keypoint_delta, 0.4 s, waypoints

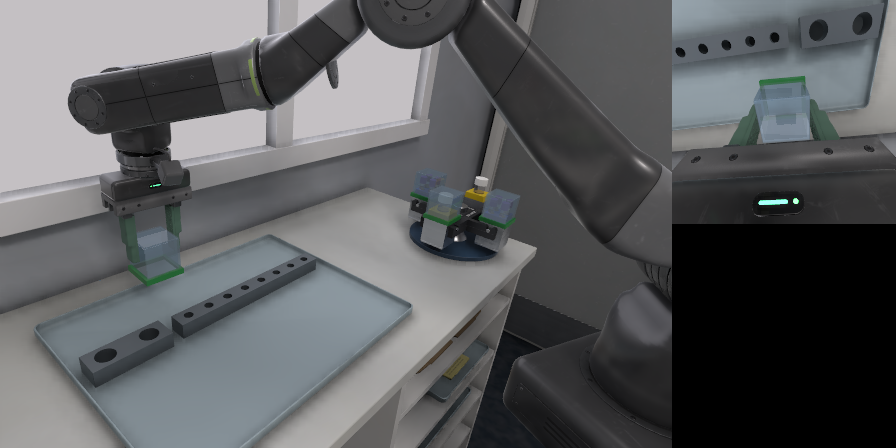R -250 328 579, 0 100 0, -67 0 -74, 53. Base. Camera 1264, 3 42 91, 100 -8 0

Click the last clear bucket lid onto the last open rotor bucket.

R619465577494500493507501507 B500500500
